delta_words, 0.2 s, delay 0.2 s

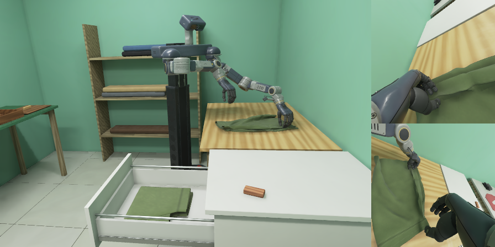R 264 354 1583, -7 100 6, 74 9 -67, 37, tips 15 21 125, 21 73 125, 4 73 125, -12 73 122, -28 75 109. L 617 525 1547, 0 100 0, -36 0 93, 16, tips 16 -30 125, 21 -61 126, 4 -61 126, -13 -63 122, -28 -64 109. Base. Camera 747, -1 30 95, 100 4 0

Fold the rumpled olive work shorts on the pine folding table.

R right 0t500500500i500501500m500501500r500500500l500500500 L right 0 close 16t500492500i500511500m500510500r500508500l500508500 B500500500
